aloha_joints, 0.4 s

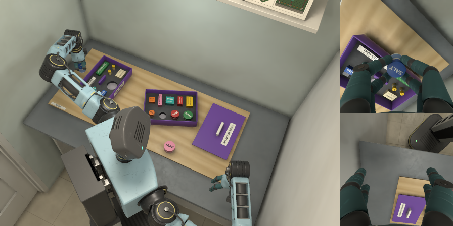R joints 79 67 -72 126 -89 99 105, 382 -237 200, 0 0 -100, -69 72 0, 112, tips 19 -66 131, 19 66 131, -19 66 131, -19 -66 131. L joints 54 124 -91 78 -63 65 20, 118 720 129, 0 1 -100, 31 95 1, 14, tips 19 15 130, 19 -15 130, -19 -16 130, -19 15 130. Torso joints 701. Base. Camera -90 -475 1555, 28 43 -86, 86 -50 3
[0.944, 2.165, -1.585, 1.366, -1.096, 1.128, 0.345, 0.12, 0.019, 0.015, 0.130, 0.019, -0.015, 0.130, -0.019, -0.016, 0.130, -0.019, 0.015, 0.130, 1.386, 1.174, -1.264, 2.203, -1.548, 1.725, 1.825, 1.00, 0.019, -0.066, 0.131, 0.019, 0.066, 0.131, -0.019, 0.066, 0.131, -0.019, -0.066, 0.131, 0.701, 0.000, 0.000, 0.000]

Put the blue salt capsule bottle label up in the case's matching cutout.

[0.860, 2.319, -1.377, 1.854, -1.191, 1.116, 0.691, 0.00, 0.019, 0.011, 0.128, 0.019, -0.006, 0.127, -0.019, -0.007, 0.127, -0.019, 0.005, 0.127, 1.386, 1.174, -1.264, 2.203, -1.547, 1.725, 1.825, 1.00, 0.019, -0.066, 0.131, 0.019, 0.066, 0.131, -0.019, 0.066, 0.131, -0.019, -0.066, 0.131, 0.701, 0.000, 0.000, 0.000]
